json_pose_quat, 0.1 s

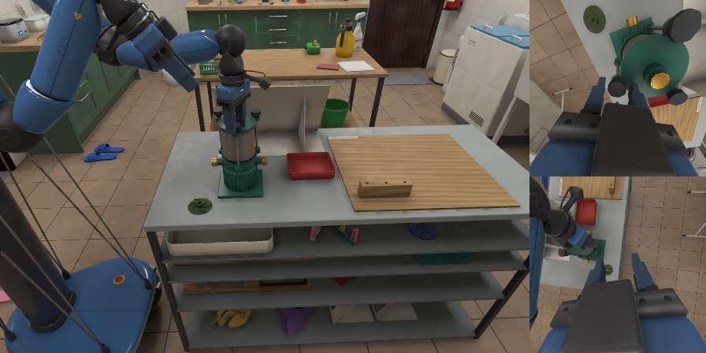R 569 -61 450, 54 17 -82, 30 -95 0, 49. L 645 94 261, 0 0 -100, 46 89 0, 43. Base. Camera 729 -718 682, -1 80 -59, 100 0 -1
{"right": {"position": [0.569, -0.061, 0.450], "rotation": [0.044, -0.943, -0.144, -0.295], "gripper": 0.049}, "left": {"position": [0.645, 0.094, 0.261], "rotation": [0.001, -0.237, -0.971, 0.001], "gripper": 0.043}, "base": [0.000, 0.000, 0.000]}

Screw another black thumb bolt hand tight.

{"left": {"position": [0.644, 0.094, 0.261], "gripper": 0.003}}
